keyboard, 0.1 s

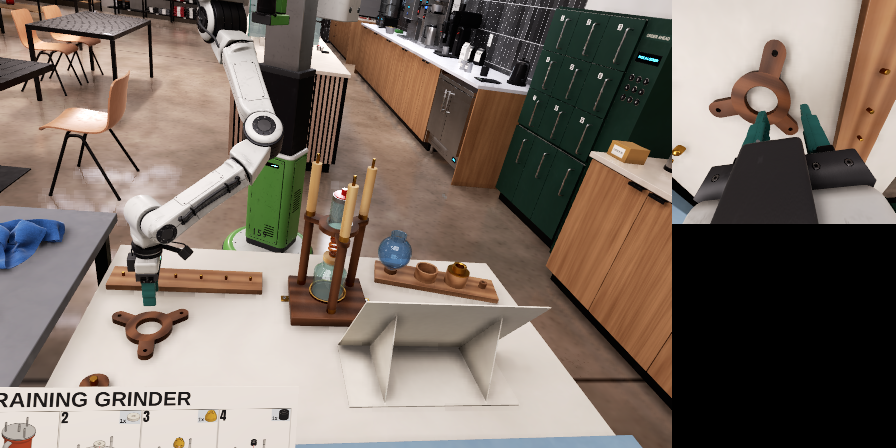R -355 739 904, 0 100 1, -24 0 97, 46. Base. Camera 818, 7 47 88, 99 -15 0

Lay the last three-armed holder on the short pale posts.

> f4
